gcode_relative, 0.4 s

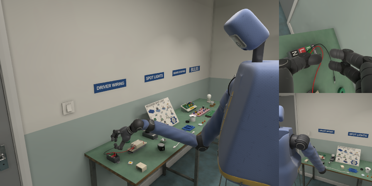R 879 -143 928, 75 1 -66, 54 -57 62, 14, tips 0 -19 158, 15 18 160, -15 18 160. Base. Camera 170 916 1584, 41 -88 -22, -91 -42 -2

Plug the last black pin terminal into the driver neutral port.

G91 G1 X15.1 Y-45.0 Z-1.1 A-19.7 B9.6 C20.7 S14.0
M100 (base) 0.0 -0.2 -0.1
